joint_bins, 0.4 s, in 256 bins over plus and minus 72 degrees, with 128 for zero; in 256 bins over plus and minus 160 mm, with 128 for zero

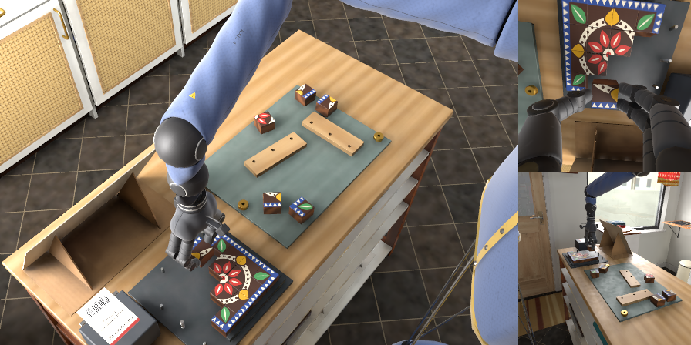R joints 90 15 -108 98 -72 -2 103, 708 51 104, 0 0 -100, 34 94 0, 39, tips 0 -31 176, 15 30 178, -15 30 178. Torso joints 843. Base. Camera 396 609 1189, 18 -58 -79, -95 -31 1

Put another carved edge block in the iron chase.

126 126 128 125 128 127 130 40 128 128 128 128 128 128 128 128 128 127 128 128 128
